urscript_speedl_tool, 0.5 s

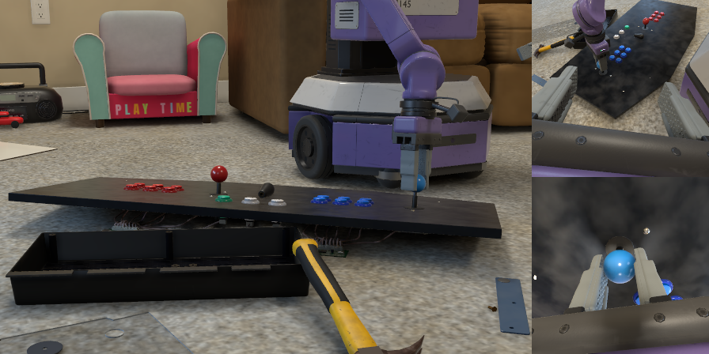R 274 292 1257, -4 99 -13, -67 -12 -74, 33. L 566 50 1472, -89 32 -33, -22 33 92, 94. Camera 389, 0 22 98, 100 1 0

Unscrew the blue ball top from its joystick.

speedl(in_tool([0.000, 0.001, -0.001, 0.01, 0.00, -0.26]), a=5) # right
rq_move(255) # right
speedl(in_tool([0.000, 0.000, 0.000, 0.00, 0.00, 0.00]), a=5) # left
rq_move(0) # left
